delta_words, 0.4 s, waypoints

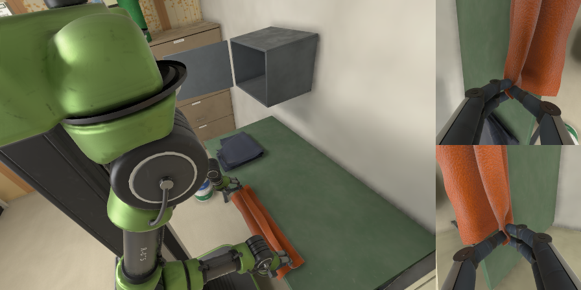R 109 867 302, 66 70 26, 65 -71 26, 0, tips 0 -11 143, 12 3 146, -12 2 146. L -47 864 681, 66 70 26, -65 71 -26, 0, tips 0 10 144, 12 -3 146, -12 -3 147. Base. Camera 935, -12 63 77, 98 18 0

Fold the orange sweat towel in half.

R right 41 up 31 away 15 tipnear 2 tipleft 6t500521489i500482490m500481489 L right 41 up 32 away 16 tipnear 3 tipleft 6 open 1t500475486i500519490m500520489 B500500500
